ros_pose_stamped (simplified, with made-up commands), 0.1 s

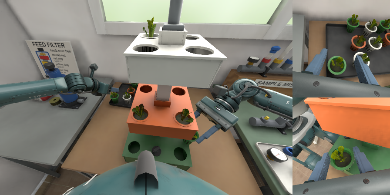R 289 -155 151, -40 74 -53, 88 48 0, 52. L 580 195 114, 69 -34 -64, -44 -90 0, 61. Base. Head 0 42. Camera 113 0 469, 74 0 -67, 0 -100 0
right_pose: {position: {x: 0.2888, y: -0.1554, z: 0.1515}, orientation: {x: -0.449, y: -0.752, z: -0.246, w: 0.415}}
right_gripper: {position: 0.0520}
left_pose: {position: {x: 0.5800, y: 0.1950, z: 0.1145}, orientation: {x: 0.882, y: -0.205, z: 0.412, w: 0.098}}
left_gripper: {position: 0.0613}
base: {forward: 0.0000, left: 0.0000, turn_left: 0.000}
head: {pan: -0.002, tilt: 0.738}

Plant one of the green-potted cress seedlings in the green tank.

right_pose: {position: {x: 0.2558, y: -0.1359, z: 0.1487}, orientation: {x: -0.477, y: -0.733, z: -0.265, w: 0.406}}
right_gripper: {position: 0.0506}
left_pose: {position: {x: 0.5806, y: 0.1952, z: 0.1148}, orientation: {x: 0.883, y: -0.204, z: 0.412, w: 0.097}}
base: {forward: -0.0001, left: -0.0002, turn_left: 0.000}
head: {pan: -0.002, tilt: 0.737}
